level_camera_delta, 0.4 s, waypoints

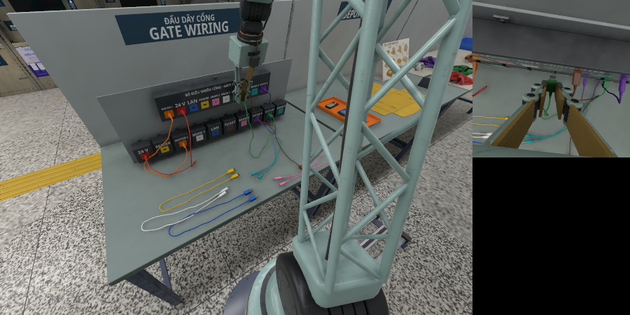R 22 376 784, -10 98 18, 87 0 50, 19. Base. Head -29 44. Camera 630, 0 70 71, 100 0 0

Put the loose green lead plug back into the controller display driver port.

R494499513500500500481 B500500500
